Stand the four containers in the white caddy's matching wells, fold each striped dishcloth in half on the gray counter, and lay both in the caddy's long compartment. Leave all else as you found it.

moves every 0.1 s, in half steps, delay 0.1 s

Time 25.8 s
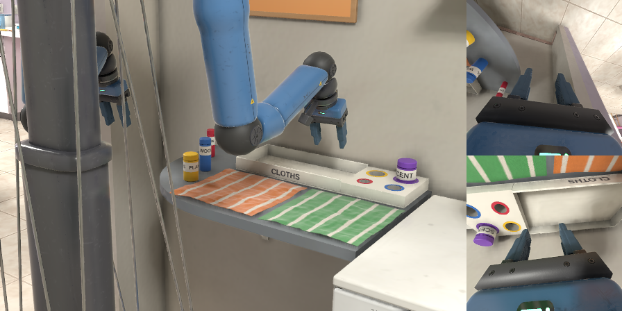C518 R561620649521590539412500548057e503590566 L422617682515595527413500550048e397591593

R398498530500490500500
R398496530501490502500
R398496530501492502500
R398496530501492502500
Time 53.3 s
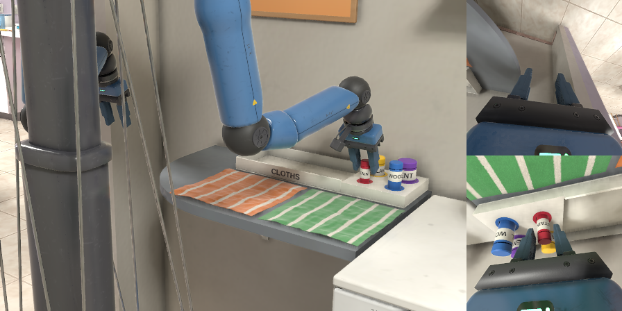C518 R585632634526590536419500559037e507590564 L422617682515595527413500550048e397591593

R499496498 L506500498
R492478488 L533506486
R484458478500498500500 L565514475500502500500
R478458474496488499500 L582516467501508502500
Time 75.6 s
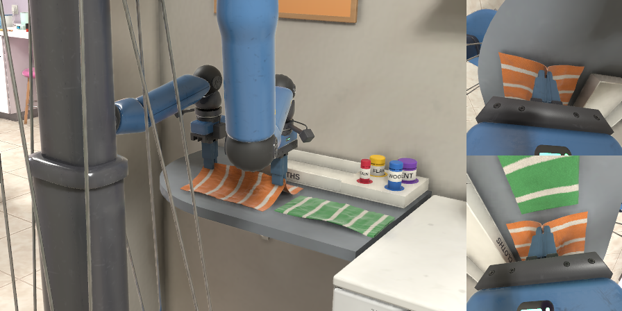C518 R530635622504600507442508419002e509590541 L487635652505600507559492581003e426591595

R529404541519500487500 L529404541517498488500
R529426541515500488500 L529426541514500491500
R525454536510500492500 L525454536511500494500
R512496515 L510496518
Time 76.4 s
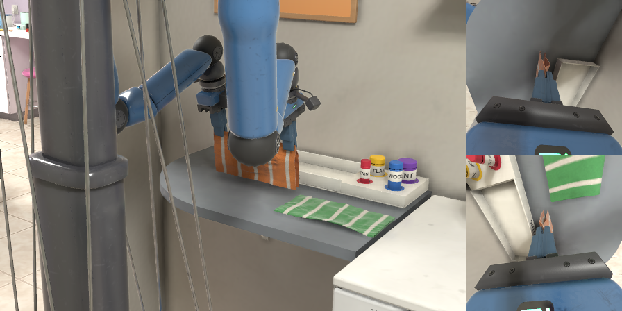C518 R535620629514597520444525421002e510590544 L492619660514597520556475579003e428591597

R462568448 L462568448499500503500
R465570449497500503500 L463570449497500503500
R466568451 L466568451
R471558459499500503500 L471556459498500501500
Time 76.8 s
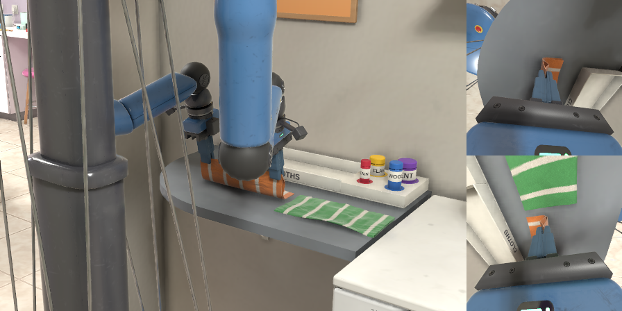C518 R527635617513597519443523421002e506592529 L484635648513597518557478579003e416592587

R478542468498500501519 L477542470498500501519
R487522481498500501500 L487524481
R496508495
hold
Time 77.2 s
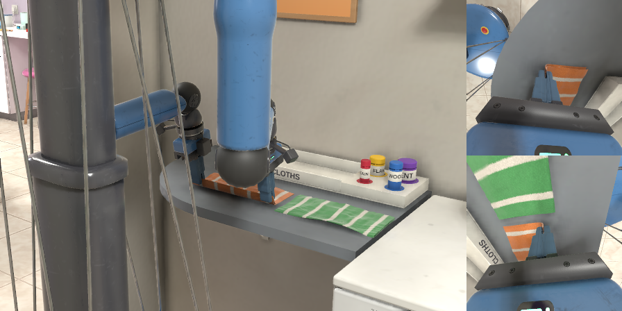C518 R522644610512598517443521421002e505592521 L479644641512598517557479580003e409591581

hold
hold
R501494497498500501508 L499494498498500501508
R507468491492500507500 L506470492492500507500
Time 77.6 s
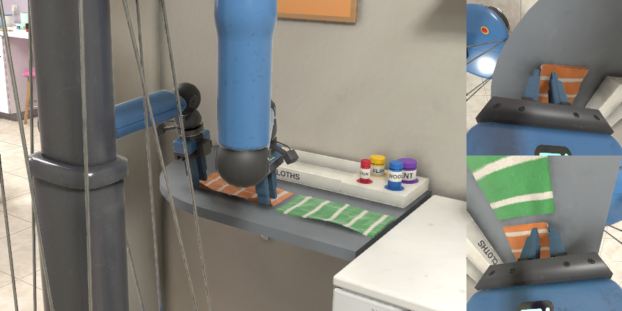C518 R522645611512598517443521421021e505592521 L479644641512598517557479580022e409591581

R517446483485500512500 L519448483483500512500
R545460465486500509500 L545460465484500510500
R570486446489500506500 L569482448492500507500
R579498436493500505500 L578496438495500504500
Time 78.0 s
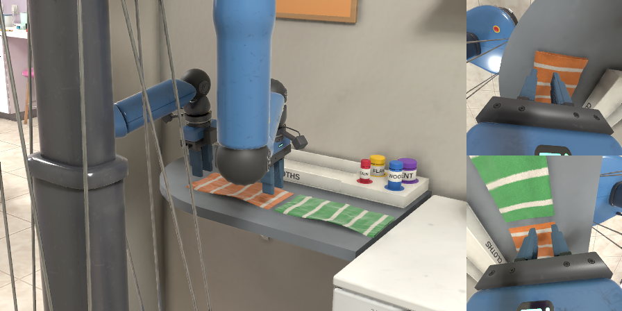C518 R527637606506599510442511419029e505592524 L484637637506599509558489581030e416592586

R580500433495500504500 L579500436495500504500
R580502433496500501500 L579502436494500502500
R580502438496500501500 L580502438494500502500
R580504438496500501500 L578502438
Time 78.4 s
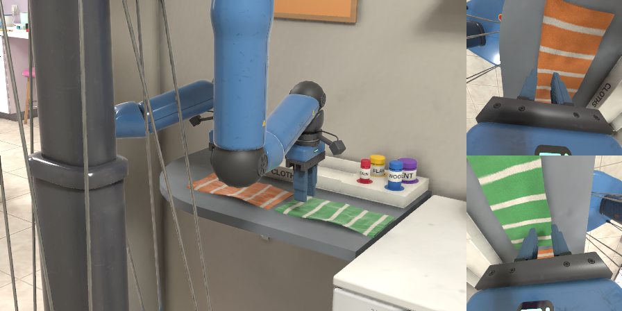C518 R544636592502600506442506419029e503592521 L501636623503600505558494581030e426591591

R582504437494500500500 L579502440496500501500
R582504437494500500500 L580502438494500502500
R580502438496500501500 L578500438494500502500
R570502446496500501500 L564500448496500501500
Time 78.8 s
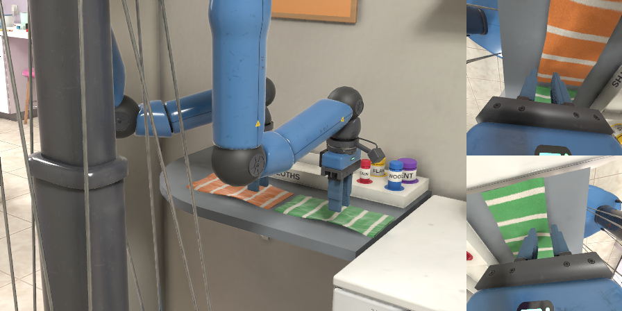C518 R562637578501600503442502419029e503592523 L518637610501600503558497581030e440589592

R553502458 L550500461
R528500477497500499500 L527500480498500501500
hold
L498500501
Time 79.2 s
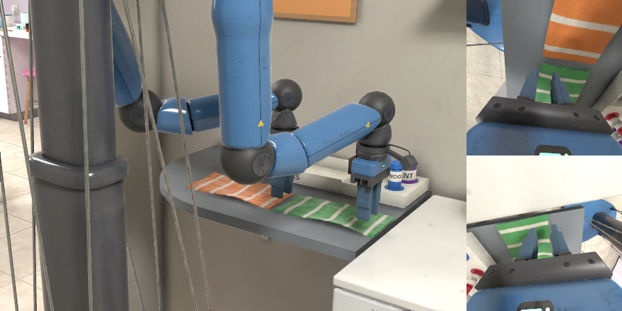C518 R573637569499600501442501419029e507592526 L530637601499600501558500581030e451586592

hold
R500500500
hold
R501512497 L502512495
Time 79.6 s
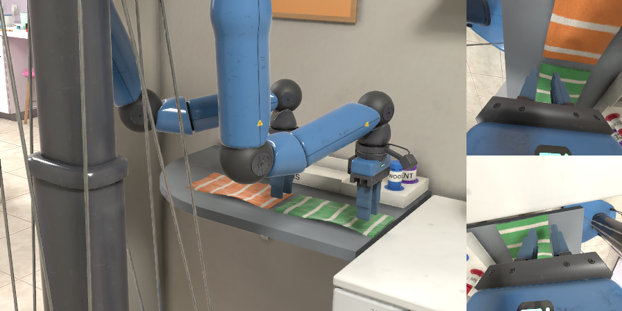C518 R573637569500600501442501419029e507592526 L529637601499600500558500582030e451586592

R499534496498500501500 L503534490499500498500
R499546496 L503544490
R499542498 L502542495
R504528505 L506528504
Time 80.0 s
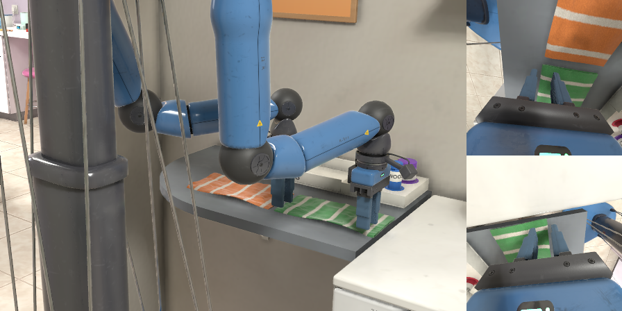C518 R573644569500600500442500419029e506592526 L530643599500600500558500582030e450586591

R510512516 L509512514
R510502518 L512502515
hold
R503502503 L501500504
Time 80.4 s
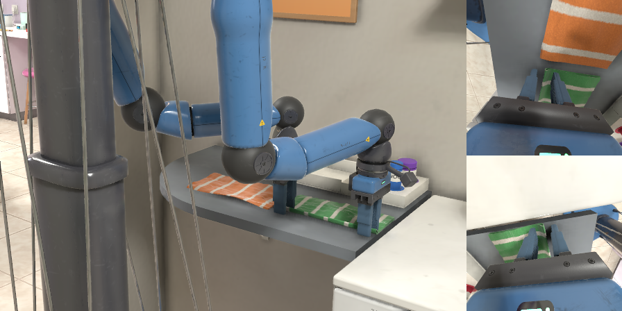C518 R575647571500600500442500419029e508592527 L532647601500600500558500582029e452585592

R503502501500500500471 L501500502500500500471
hold
R500502500
hold
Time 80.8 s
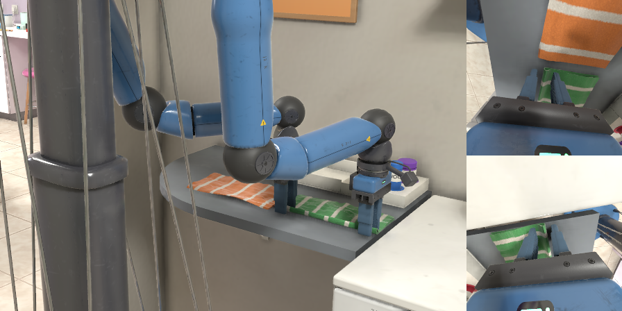C518 R575647571500600500442500419029e509592527 L532647602500600500558500582030e453585592

hold
hold
hold
hold
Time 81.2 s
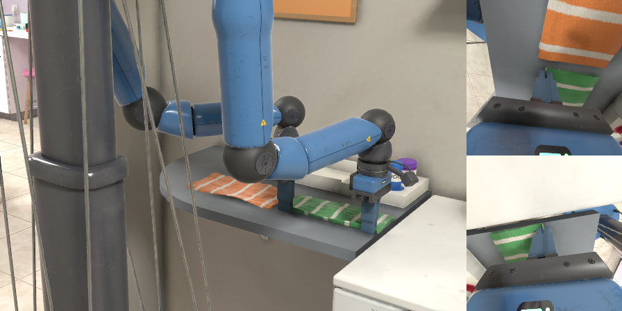C518 R575647571500600500442500419002e508592527 L532647602500600500558500582002e453585592

hold
hold
R506468506505500496500 L505466509503500497500
R512430517511500494500 L513430519508500493500
R516408526512500492500 L514410529514500491500
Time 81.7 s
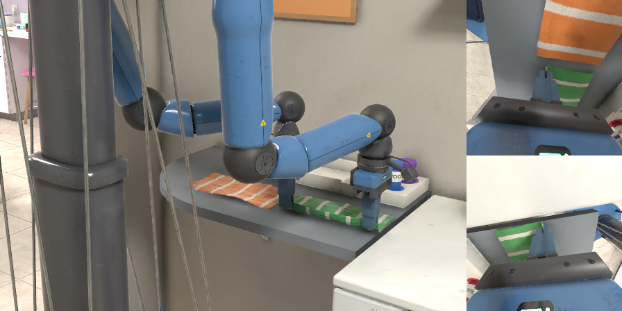C518 R576642572502600503442503419002e508592527 L533642603502600502558497581002e452585592

R514402533513500489500 L513404536516500490500
R508406548518500490500 L508404548518500490500
R500412561519500489500 L500412561519500489500
R487430577517500488500 L487430577517500488500
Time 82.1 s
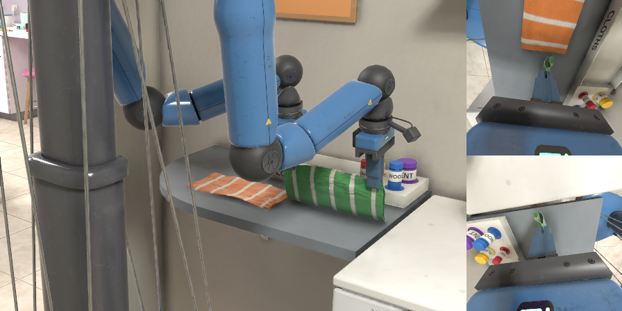C518 R578622581510598514443517420002e511591529 L535621612510598514557483580002e453585593

R474448590515500488500 L474448590516500490500
R461468594512500492500 L461468594512500492500
R453482595511500494500 L453482595510500492500
R451490596511500494500 L451490596511500494500
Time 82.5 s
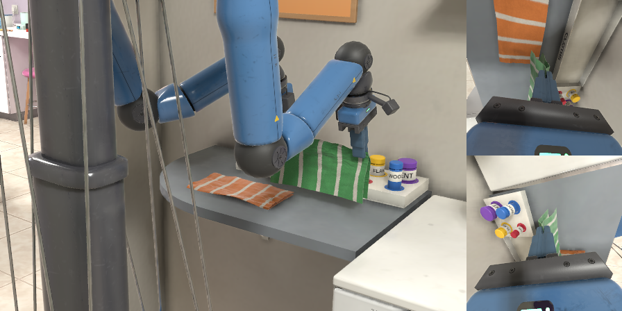C518 R572612601517596523444529422002e513591533 L529611631518596523556471578002e449586596

R450492594509500495500 L451492596509500495500
R452494593509500495500 L450494594509500495500
R455496594509500495500 L455496594511500494500
R471504597511500494500 L470506595511500494500
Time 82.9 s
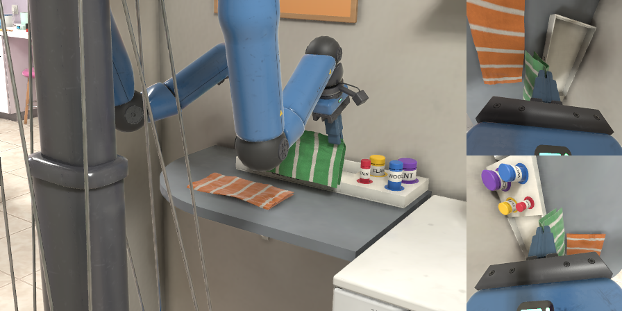C518 R561610622521593529446536424002e514590540 L518610653522593529554463575002e442588600

R492518596512500492500 L489516595513500493500
R517534585512500492500 L515532586513500493500
R536546572511500494500 L538544571510500492500
R544554559509500495500 L544550559509500495500
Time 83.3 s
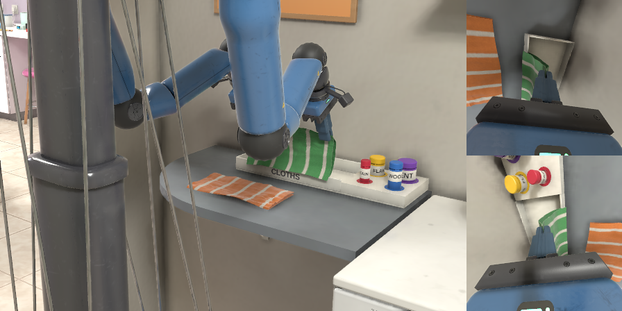C518 R561615642526589536448545428002e516588549 L518615672527589536552455572002e441587605

R541558551507500495500 L541556549507500495500
R537560544 L535558545
R534562543 L532560544
R534562543 L532562544
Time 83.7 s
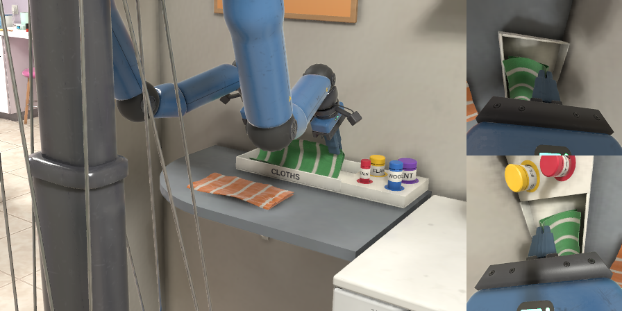C518 R569627653528587540449549429002e519585556 L526627684529587539551451571002e446584610

R536562540501500497500 L534560541502500499500
R531556534 L532552535
R526544527502500499514 L525542527501500497514
R515524514 L514522514
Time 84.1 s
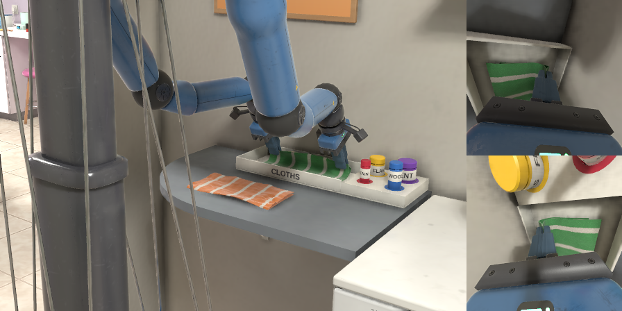C518 R575640662529587540449549429002e524580566 L533640693529587540551451570002e454579618

L504506501
hold
R498494494 L498492494
R493468486 L492466488
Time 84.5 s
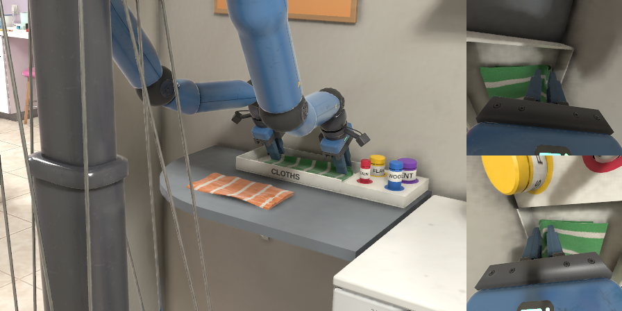C518 R577642663529587541449550430016e526578568 L534641694530587540551450570016e456577620

R482440474498500501514 L482440474499500503514
R467432454495500504500 L468432452495500504500
R453438434490500508500 L453438434490498508500
R442454421486500509500 L443454423487498511500
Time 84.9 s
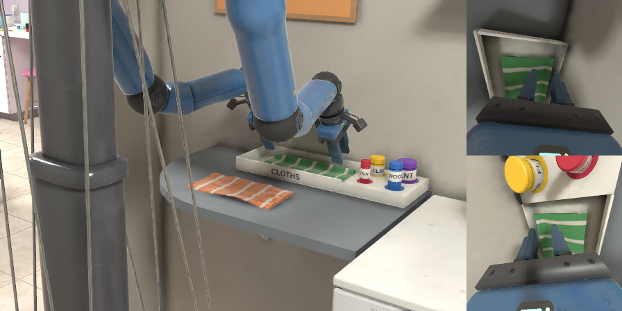C518 R572630656527588538448547428030e523582562 L528630687528588538552453571030e451581615

R436470416483500512500 L438470416483500512500
R432488416479500514500 L433488413479500514500
R429498419479500514500 L428500417479500514500
R422512424479500514500 L422512424479500514500
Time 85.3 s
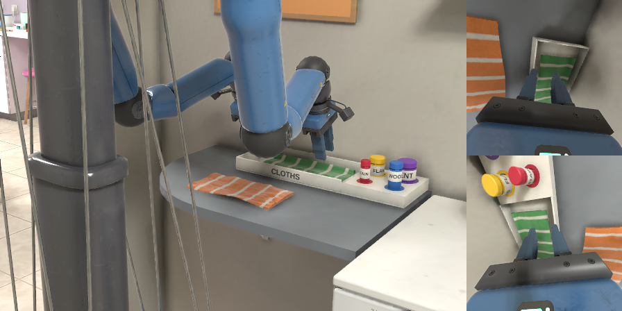C518 R557624638519594527445533423030e517587552 L514624668520594527555467577030e442586606

R419522427481500513500 L419522427481500513500
R416530430481500513500 L416530430482500515500
R415534433482500515500 L415534433482500515500
R415538435482500515500 L416536436481500513500
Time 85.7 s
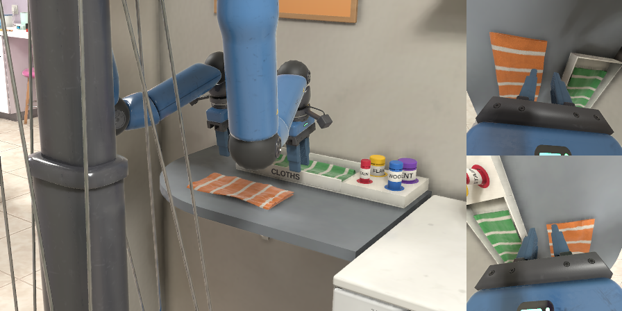C518 R539629622510599514442517420030e511590541 L496629653510599514558483580030e431590598

R419536438483500512500 L419536438483500512500
R430530446484500510500 L429532444485500512500
R444524456488500508500 L442524457486500509500
R468514475494500506500 L469514477
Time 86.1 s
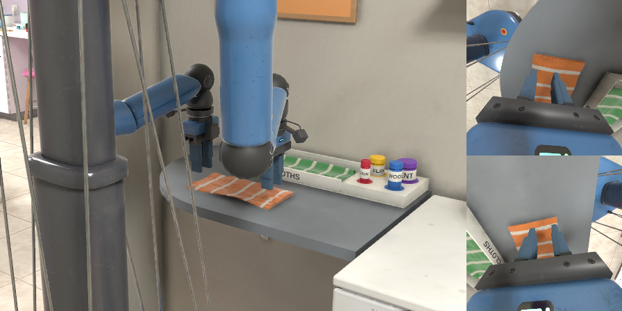C518 R523636610502600502441503419030e507591532 L480636640502600502559497581030e419592589

L491506493
hold
hold
R500500500
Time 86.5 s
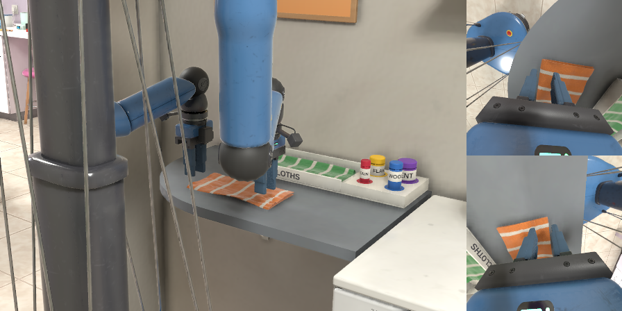C518 R520637608500600500441500419030e506592530 L477637638501600500559500581030e417592587

R499504498 L500502500
R497522499500498500500 L497522499
R496542501 L496542499501498502500
R494546502 L496546499
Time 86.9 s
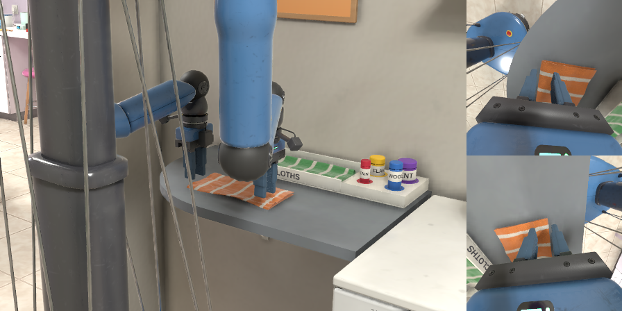C518 R520641608500600500442500419030e506592529 L477641638500600500558500581030e417592587

R497536503499500498500 L498536501
R506520511 L505520509
R512506517500500500500 L510506518
R511502513 L509500514
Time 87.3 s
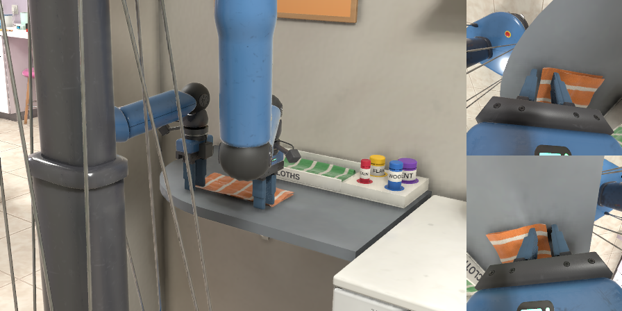C518 R520647609501600500442500419030e507592530 L477647639500600500558500582030e417592587

L505500507
hold
R500502500500500500470 L501500502500500500470
L500500500
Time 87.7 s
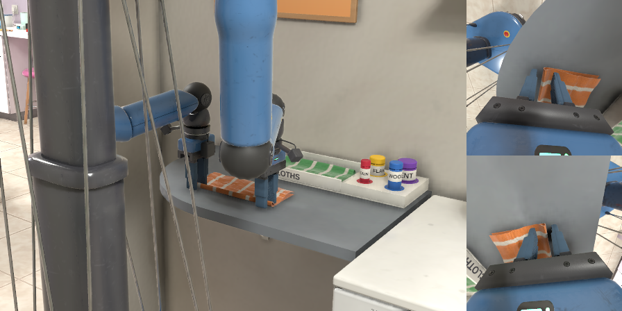C518 R521647610500600500442500419030e507591532 L478647641500600500558500582030e418592588

hold
hold
hold
hold
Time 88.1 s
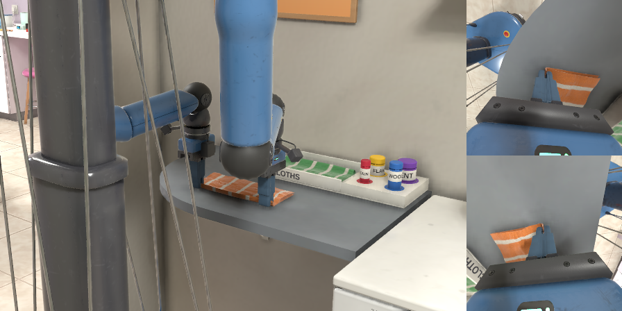C518 R521647610500600500442500419002e507591532 L478647641500600500558500582002e418592588

hold
hold
R505468509504500499500 L505466509503500497500
R512432517509500495500 L513432519509500495500
R518410521512500492500 L517412524512500492500
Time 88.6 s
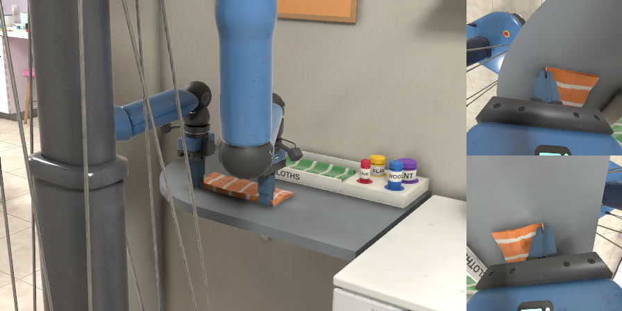C518 R521645611501600501442501419002e507591532 L478644641501600501558499582002e418592588

R524404525515500488500 L522404526516500490500
R530404532517500488500 L530404532517500488500
R541410537516500486500 L541410538519500487500
R558426543518500485500 L557426546519500487500
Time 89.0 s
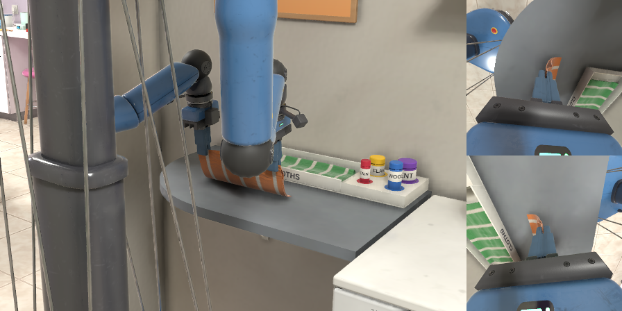C518 R527624617509599512443515419002e508591535 L484624647509599512557485581002e421592591

R575442550521500486500 L575444550519502487500
R586462552519500487500 L588464550519502487500
R592480550517502488500 L592480550517500488500
R589496553517500488500 L587496554517500488500
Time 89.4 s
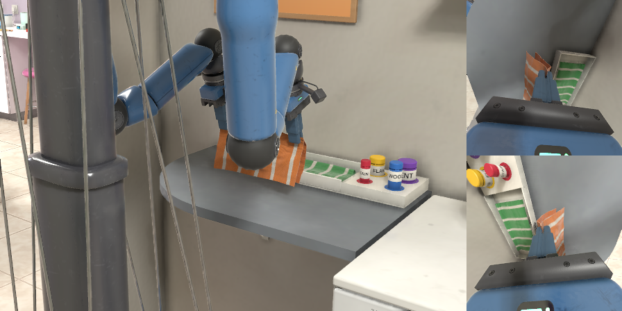C518 R542611627518595525445531423002e511590543 L499611658518595526556469577002e431590598

R580510559517500488500 L578508559517500488500
R564526562513500489500 L564526562513500489500
R550542563512500492500 L552542562512500492500
R540552558508500493500 L540552558509500495500
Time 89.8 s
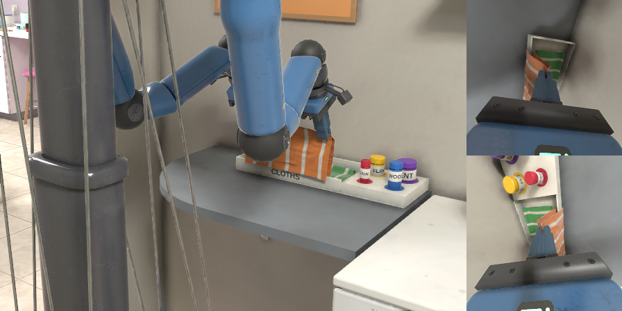C518 R560613639526590535448544427002e516588549 L517613670525590536553456573002e441587605

R533556550505500496500 L533556552505500496500
R531558544504500499500 L531560546503500497500
R530560542 L530562542
R528562543502500499500 L527562541
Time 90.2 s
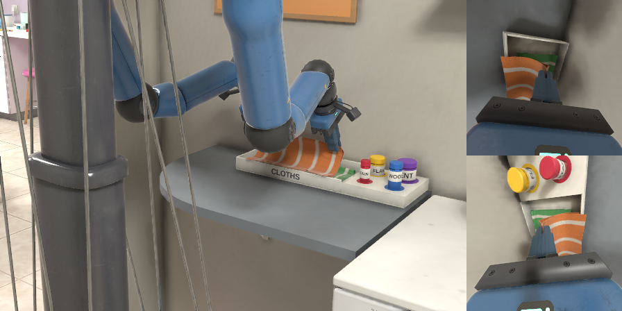C518 R568625651528588539449548429002e519585556 L525625682528588539551452571002e446584610

R527562541 L527560541502500499500
R523554536502500499500 L523554536
R516542528502500499514 L516544528501500497514
R507524514 L507526514
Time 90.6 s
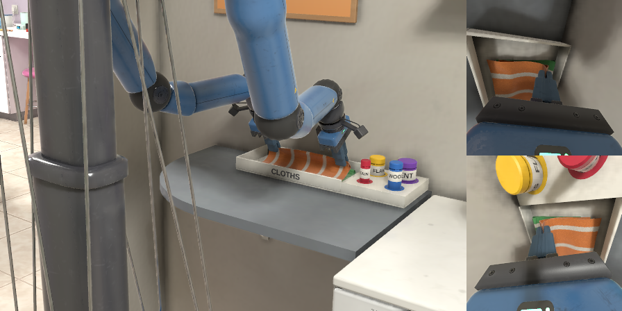C518 R575637660529587540449549429002e524581564 L532637691528587540551451571002e453579617

hold
R497500499
L497498499
hold
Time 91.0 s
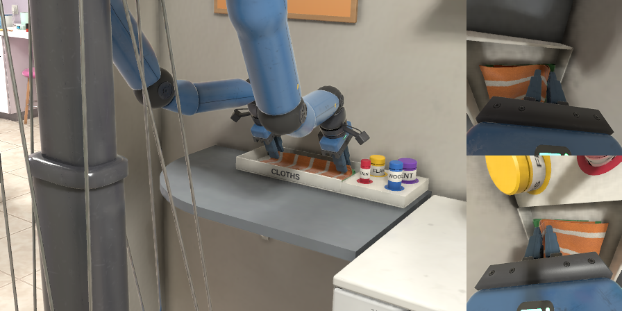C518 R576641662529587540449549429016e525579567 L533640693529587540551450570016e455578619

R499496498 L499496498
R492470490 L492470490
R483442476500500500540 L483442476499500503540
R468432458496500501540 L470432458497500503540
